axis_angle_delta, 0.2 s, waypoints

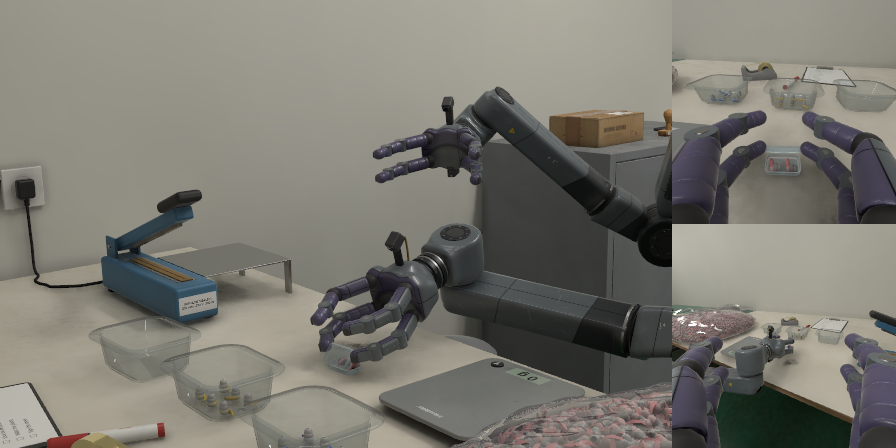R 579 -62 238, 28 95 -12, 96 -29 -2, 151, tips 22 -87 176, 22 87 176, -22 87 176, -22 -87 176. L 684 323 55, 60 75 -27, 78 -63 0, 44, tips 22 32 176, 22 -32 176, -22 -33 176, -22 32 176. Camera 495 1529 469, 15 -97 -20, -99 -15 -3

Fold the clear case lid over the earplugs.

right position: 0.0 0.0 0.0
left position: 0.0 0.0 0.0; rotation: 0.97 -0.23 0.03 0.6; gripper: 4.4; thumb: 0.0 0.0 0.0; index: 0.0 0.0 0.0; middle: 0.0 0.8 -0.1; ring: 0.0 -0.7 -0.2
